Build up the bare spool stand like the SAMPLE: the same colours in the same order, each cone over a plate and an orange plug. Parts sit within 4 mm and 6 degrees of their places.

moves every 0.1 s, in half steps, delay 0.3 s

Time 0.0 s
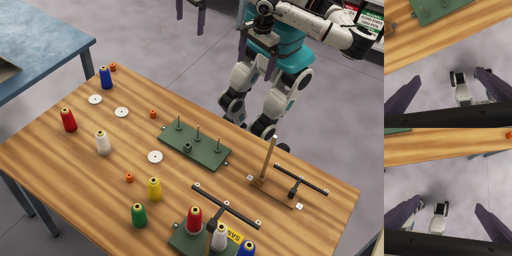C550 R503719573500600500437500578128e486662645 L563718505500600500437500578128e631664476

hold
B503500504
B511500514
B522501527
R498502496 L498502496 B532501540
L500502496 B541502552
R500500496 B549502561
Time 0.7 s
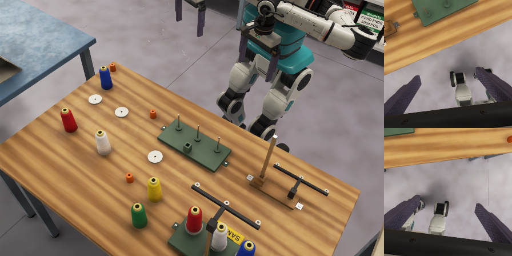C550 R502718568500600500435500576128e484662642 L564718502500600500435500576128e632664475

B554503568
B557504572
B558504573
B557504572
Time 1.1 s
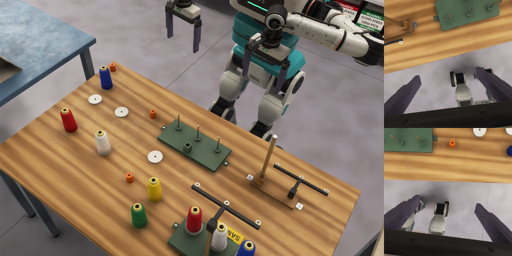C550 R496718537500600500423500564128e467662611 L568718483500600500423500564128e639664468

L502500500 B553504568
L502500500 B548503561
B541502553
B533501542
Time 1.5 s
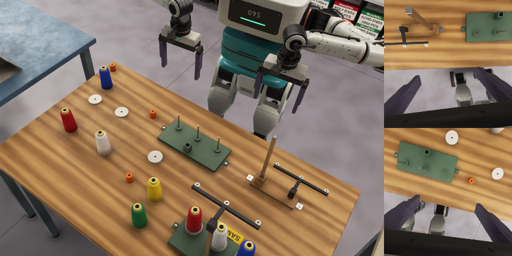C550 R495719495500600500411500546128e452662561 L578718459500600500411500545128e651664461

B524501530
R500500504 L498498502 B513501517
R498500504
R498498504
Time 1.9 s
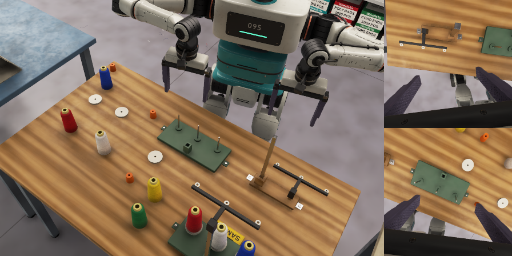C550 R501719468500600500405500532128e448662522 L588718444500600500405500531128e661665457

hold
hold
hold
hold
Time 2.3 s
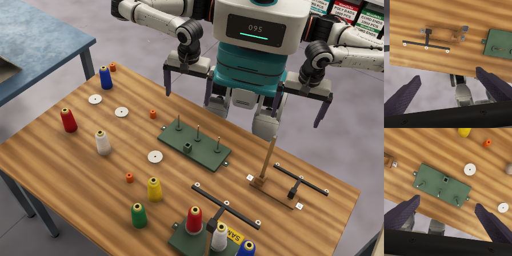C550 R502719466500600500405500530128e448662516 L590718443500600500405500530128e663664456

hold
R480514512500504500460
R458530526500508500460
R442544538500510500460
R432550546500514500460
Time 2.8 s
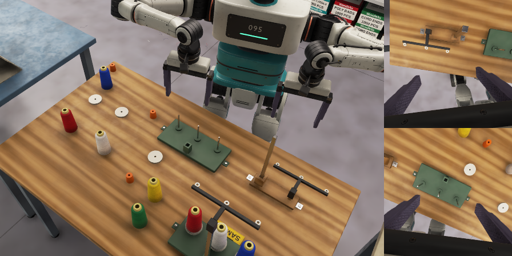C550 R502719465500600500405500530128e448662516 L590718443500600500405500530128e662664456

R428552548500518500500
R426554548500520500500
R426554546502522500500
R426554546502524500500
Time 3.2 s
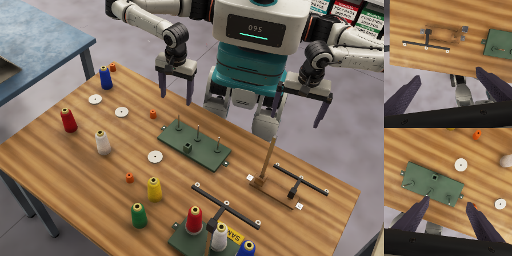C550 R490727473500600500407500538077e439668528 L590718442500600500405500530128e662664456

R426552548500524502500
R426552548500524502500
R428554548500524500500
R426554548500524500500
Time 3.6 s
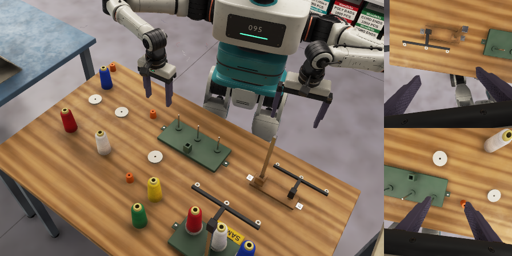C550 R473739483501600500415501553078e433677546 L590718442500600500405500530128e662664456

R426554546500524502500
R428554546500524502500
R428556546500522500500
R430560544502520500500
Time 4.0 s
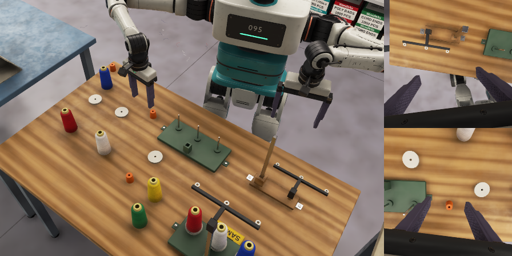C550 R457751493501600500426501568078e432683565 L590718443500600500405500530128e662665456

R436564540502518502500
R444566536500516502500
R460560526498512502500
R478548516500508500500
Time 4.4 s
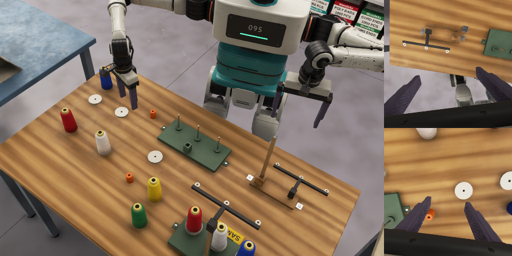C550 R441764503501600500439500579078e434685577 L590718443500600500405500530128e662664456

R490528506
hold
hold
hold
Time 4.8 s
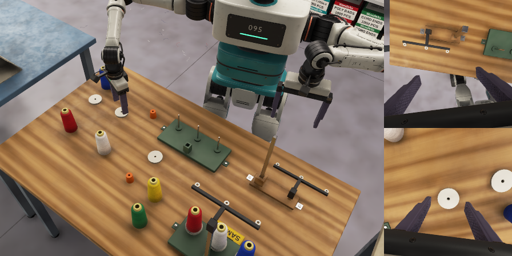C550 R432777509501600500447500585078e435685580 L590718443500600500405500530128e662664456

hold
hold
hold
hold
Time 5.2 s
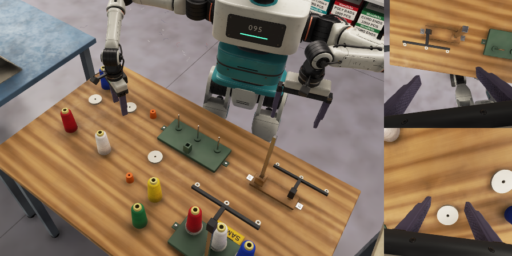C550 R431778509500600500447500585078e435685579 L590718443500600500405500530128e662664456

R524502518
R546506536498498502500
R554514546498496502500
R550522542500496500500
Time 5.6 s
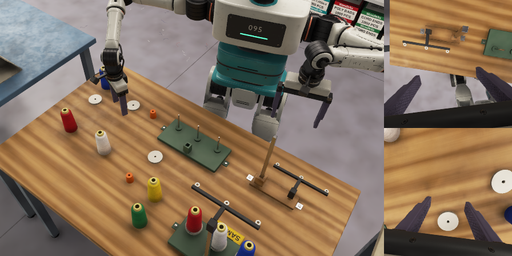C550 R431778509500600500447500585078e435685579 L590718443500600500405500530128e662664456

R532530526
R512534510
R502522500
R500508500500498500500
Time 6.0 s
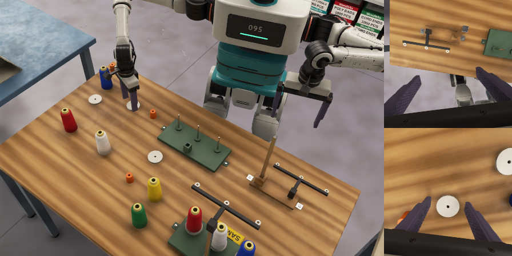C550 R442781518499600499445500583078e438684587 L590718443500600500405500530128e662664456

hold
R500500500500500500463
hold
hold
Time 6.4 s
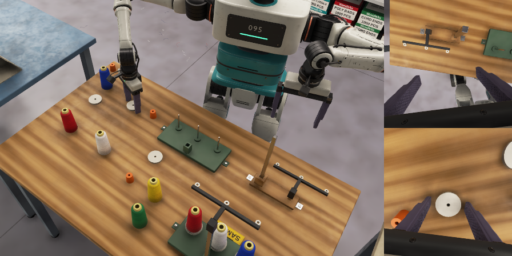C550 R443786519499600500444500583078e437685586 L590718442500600500405500530128e662664456

R500498500
hold
hold
hold
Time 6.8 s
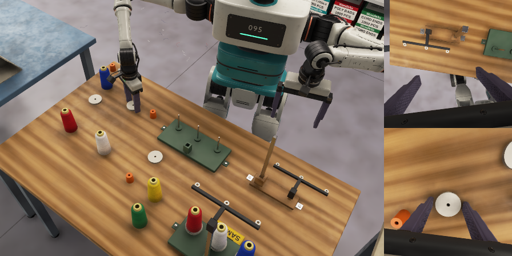C550 R443786519499600500444500583057e437685586 L590718443500600500405500530128e662664456

hold
R504478498
R510454492
R530444480
R550442466
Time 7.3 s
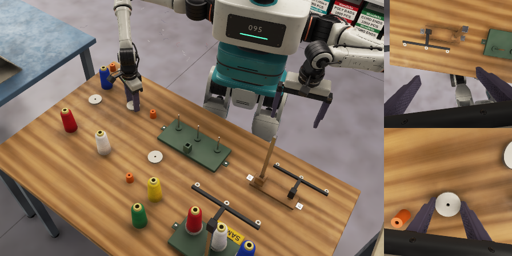C550 R443785519499600500444500583056e437685586 L590718443500600500405500530128e662664456

R562446456
R568450454
R570454452500498500500
R572458450
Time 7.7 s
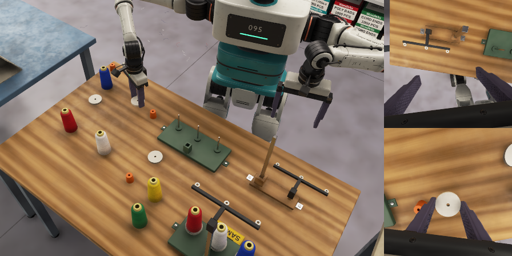C550 R451773514499600499444500583056e437684586 L590718443500600500405500530128e662664456

R574460448
R574460448500498498500e489492406 Le500500500
R574464448e495486400
R574468448e505488396
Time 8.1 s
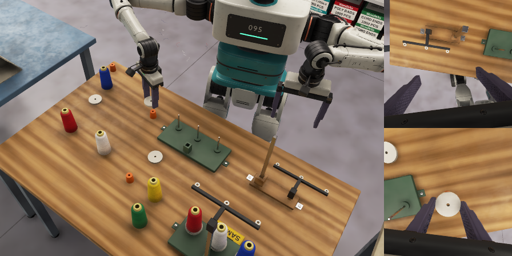C550 R467763503499600500444500583056e433685571 L590718443500600500405500530128e662664456

R574476448e513490394
R570486452e519492402
R552506464
R530522480
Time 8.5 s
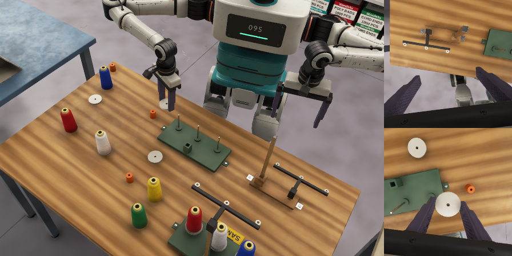C550 R484755492499600500443499582056e432683549 L590718443500600500405500530128e662664456

R512518492
hold
R500500500
R500500500
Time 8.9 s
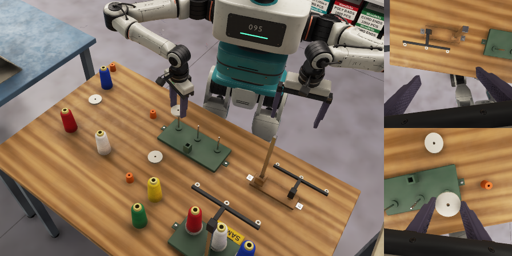C550 R494757485499600500443500582056e436683533 L590718442500600500405500530128e662664456

R500502500
R500510500
R500518502500498500500
R500520500
R500522500
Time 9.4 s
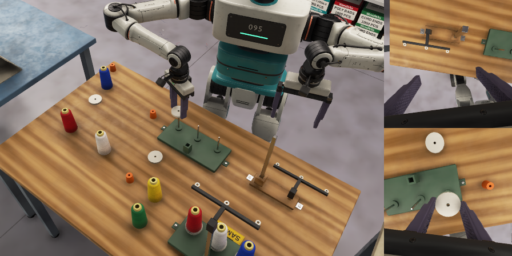C550 R494757485499600499443500582056e436684533 L590718443500600500405500530128e662664456

R502536500
R500552500
R500568498
R500574498
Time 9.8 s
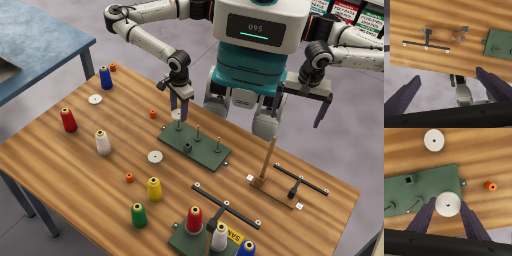C550 R494763485499600500442500582056e436686532 L590718443500600500405500530128e663664456

R500556500
R500532500
R500514500e500496496
Re500492496
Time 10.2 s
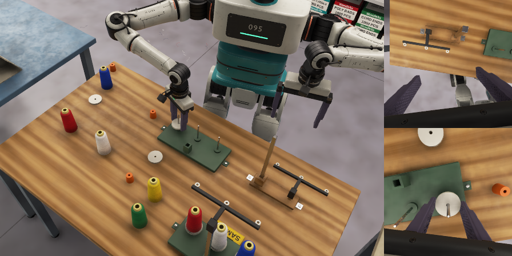C550 R494777485499600500442500582056e437692531 L590718442500600500405500530128e663664456

hold
hold
R500500502500500500514
hold
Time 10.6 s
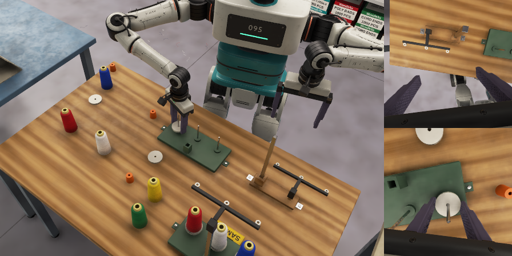C550 R494780485499600499442500582056e437693530 L590718443500600500405500530128e662665456

hold
hold
R500496500
R500472498
R500444498
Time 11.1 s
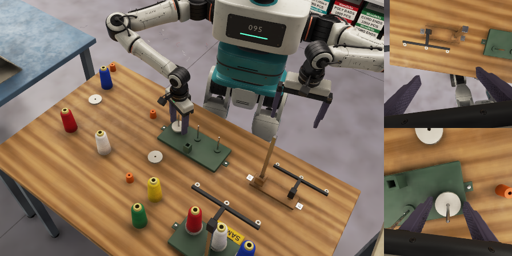C550 R494780485499600499442500582070e437693530 L590718443500600500405500530128e662664456

R498422500
R492412502500502500508
R476422502502504500500
R458442504502506500500
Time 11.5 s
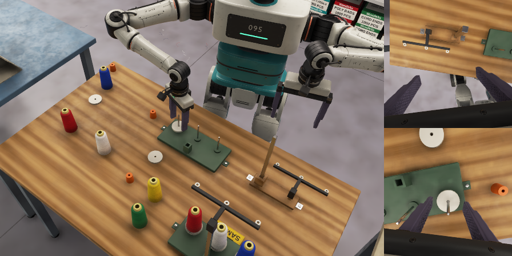C550 R494772485500600499442500582070e437690531 L590718443500600500405500530128e662664456

R432464506502508500500
R412480505500510500500
R402494505500512500500
R400506507500512500500
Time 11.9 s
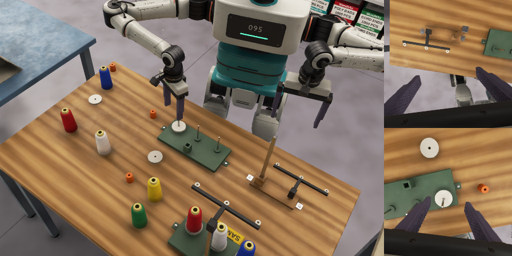C550 R487756486500600499445500584078e435684537 L590718442500600500405500530128e662664456

R398514509500512502500
R398516513500514502500
R402518521500514500500
R404518527500514502500
